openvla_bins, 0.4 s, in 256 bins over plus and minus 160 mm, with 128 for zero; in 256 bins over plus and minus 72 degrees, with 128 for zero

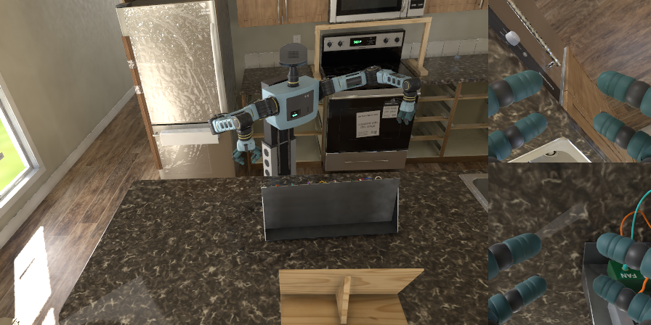R 20 3 1659, 12 85 52, 99 -12 -3, 36, tips 19 -26 110, 19 26 110, -19 26 110, -19 -26 110. L 877 -215 1913, 8 84 54, 62 -46 63, 35, tips 19 26 110, 19 -26 110, -19 -25 110, -19 26 111. Base. Camera 1146, -8 -84 -54

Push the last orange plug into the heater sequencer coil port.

105 126 154 130 120 126 82 128 128 128 128 128 128 128 128 128 128 128 128 128 128 128 128 128 128 80 128 128 128 128 128 128 128 128 128 128 128 128 128 128 128
